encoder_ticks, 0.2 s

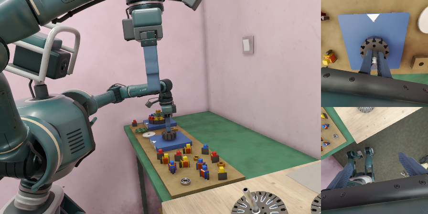R joints -15 143 42 78 -40 111 -155, 385 -298 410, 0 0 -100, 0 -100 0, 110. L joints 90 70 -82 105 -88 98 -145, 428 361 90, 0 0 -100, 1 100 0, 14. Torso joints 329. Base. Camera 389 -768 465, 1 97 -23, 99 -3 -10
1879,3678,2524,2934,1593,3307,286,110,3073,2849,1114,3246,1047,3160,393,14,329,0,0,2048

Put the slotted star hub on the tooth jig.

1880,3677,2524,2936,1593,3306,287,110,3070,2850,1114,3250,1045,3156,396,0,330,0,0,2048
